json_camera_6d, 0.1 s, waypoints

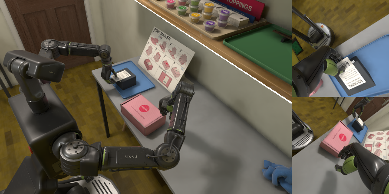R 108 93 1117, 12 80 59, -64 -39 66, 30, tips 15 25 125, 21 69 125, 4 70 126, -12 70 122, -27 72 109. L -207 -126 1440, 52 31 80, 63 -77 -11, 17, tips 15 -30 124, 21 -63 125, 4 -62 125, -13 -62 122, -28 -64 109. Base. Camera 1775, 0 -73 -68
{"right": {"position": [0.108, 0.093, 1.117], "rotation": [-0.756, 0.455, -0.470, -0.643, -0.387, 0.661], "gripper": 0.030, "thumb": [0.015, 0.025, 0.125], "index": [0.021, 0.069, 0.125], "middle": [0.004, 0.070, 0.126], "ring": [-0.012, 0.070, 0.122], "little": [-0.027, 0.072, 0.109]}, "left": {"position": [-0.207, -0.126, 1.440], "rotation": [-0.579, -0.561, 0.592, 0.632, -0.767, -0.111], "gripper": 0.017, "thumb": [0.015, -0.030, 0.124], "index": [0.021, -0.063, 0.125], "middle": [0.004, -0.062, 0.125], "ring": [-0.013, -0.062, 0.122], "little": [-0.028, -0.064, 0.109]}, "base": [0.000, 0.000, 0.000]}

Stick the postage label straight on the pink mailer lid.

{"right": {"position": [0.108, 0.094, 1.117], "rotation": [-0.756, 0.455, -0.470, -0.643, -0.387, 0.661], "gripper": 0.030, "thumb": [0.015, 0.025, 0.125], "index": [0.021, 0.069, 0.125], "middle": [0.005, 0.069, 0.125], "ring": [-0.013, 0.070, 0.122], "little": [-0.027, 0.072, 0.109]}, "left": {"position": [-0.207, -0.126, 1.441], "rotation": [-0.578, -0.560, 0.594, 0.638, -0.764, -0.100], "gripper": 0.006, "thumb": [0.015, -0.036, 0.124], "index": [0.021, -0.057, 0.125], "middle": [0.004, -0.055, 0.125], "ring": [-0.013, -0.055, 0.122], "little": [-0.028, -0.057, 0.109]}, "base": [0.000, 0.000, 0.000]}
